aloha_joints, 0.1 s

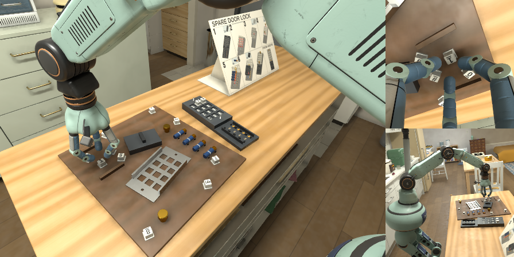R joints -16 49 68 -3 54 -17, 587 172 57, 1 0 -100, 82 57 0, 26, tips 0 -22 146, 18 11 146, -18 10 146. Torso joints 262. Base. Camera 148 299 467, 52 -57 -63, -72 -70 4
[-0.276, 0.854, 1.191, -0.052, 0.949, -0.299, 0.19, 0.000, -0.022, 0.146, 0.018, 0.011, 0.146, -0.018, 0.010, 0.146, 0.262, 0.000, 0.000, 0.000]

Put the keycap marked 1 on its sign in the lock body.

[-0.277, 0.856, 1.196, -0.053, 0.942, -0.289, 0.19, 0.000, -0.022, 0.146, 0.018, 0.011, 0.147, -0.019, 0.010, 0.146, 0.262, 0.000, 0.000, 0.000]
